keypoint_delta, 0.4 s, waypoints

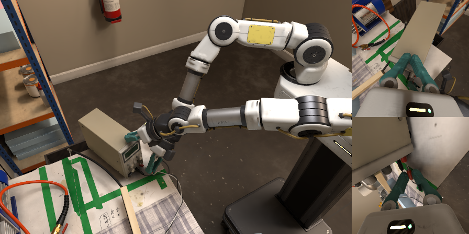R -85 798 507, -47 68 -56, 44 73 53, 7. L -141 652 530, -81 57 15, 39 33 86, 0. Camera 823, 0 73 69, 100 0 0

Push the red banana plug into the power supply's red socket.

R493500500505505504499495496 L500506500502503500502503500
